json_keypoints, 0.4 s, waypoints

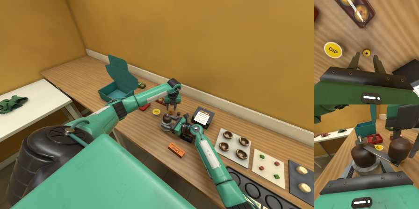R 544 289 58, -3 97 -25, 100 3 0, 73. L 666 326 54, 0 0 -100, 62 -79 0, 42. Base. Head 37 44. Camera 123 52 689, 57 42 -70, 60 -80 0
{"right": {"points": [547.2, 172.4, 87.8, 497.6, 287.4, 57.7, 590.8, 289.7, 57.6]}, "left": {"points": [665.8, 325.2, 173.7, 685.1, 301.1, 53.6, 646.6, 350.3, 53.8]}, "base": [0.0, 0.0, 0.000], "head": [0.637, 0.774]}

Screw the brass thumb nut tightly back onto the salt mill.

{"right": {"points": [546.7, 172.2, 89.2, 501.4, 287.3, 59.2, 586.4, 289.5, 59.5]}, "left": {"points": [664.6, 324.9, 137.7, 684.9, 301.4, 17.6, 646.2, 350.3, 17.7]}, "base": [0.0, -0.1, 0.000]}
